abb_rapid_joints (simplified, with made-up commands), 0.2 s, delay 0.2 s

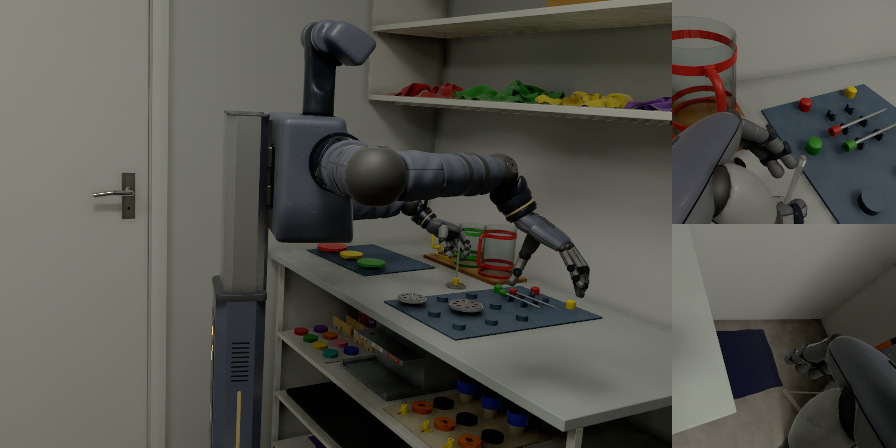R joints 69 101 -67 133 -120 73 -112, 399 -440 241, -1 0 -100, 87 -50 0, 96, tips 15 -12 123, 21 106 124, 4 106 125, -13 107 122, -28 104 102. L joints 19 49 -7 75 94 -59 0, 577 377 101, 3 -71 -70, -100 -4 0, 27, tips 15 -25 124, 24 -68 125, 6 -67 125, -10 -40 66, -22 -40 58. Torso joints 719. Base. Camera -263 -1557 565, 23 96 -19, 97 -22 5
T_ROB_R: MoveAbsJ [68.7,101.0,-67.5,133.1,-119.8,72.9,-111.7], v10, fine, tool0;
T_ROB_R: g_MoveTo 96.0;
T_ROB_R: Set_thumb [15.0,-12.0,123.1];
T_ROB_R: Set_index [21.1,105.6,124.2];
T_ROB_R: Set_middle [4.0,106.3,125.3];
T_ROB_R: Set_ring [-12.5,106.7,121.6];
T_ROB_R: Set_little [-28.1,104.4,102.2];
T_ROB_L: MoveAbsJ [19.0,48.8,-6.9,75.3,94.2,-58.9,-0.3], v10, fine, tool0;
T_ROB_L: g_MoveTo 27.2;
T_ROB_L: Set_thumb [15.1,-25.3,124.2];
T_ROB_L: Set_index [23.9,-67.6,125.3];
T_ROB_L: Set_middle [6.0,-67.4,125.3];
T_ROB_L: Set_ring [-9.9,-40.1,66.1];
T_ROB_L: Set_little [-21.8,-39.7,58.4];
Set_torso [719.1];
Set_base [0.0,0.0,0.0];

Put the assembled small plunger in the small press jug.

T_ROB_R: MoveAbsJ [68.7,100.9,-67.5,133.1,-120.0,73.0,-111.6], v10, fine, tool0;
T_ROB_L: MoveAbsJ [0.2,51.6,0.3,96.9,71.9,-34.4,44.5], v500, fine, tool0;
T_ROB_L: g_MoveTo 27.1;
T_ROB_L: Set_thumb [15.2,-25.4,124.2];
T_ROB_L: Set_index [24.2,-68.1,125.3];
T_ROB_L: Set_middle [6.2,-67.1,124.8];
T_ROB_L: Set_ring [-9.9,-40.1,65.8];
T_ROB_L: Set_little [-20.7,-39.6,59.3];
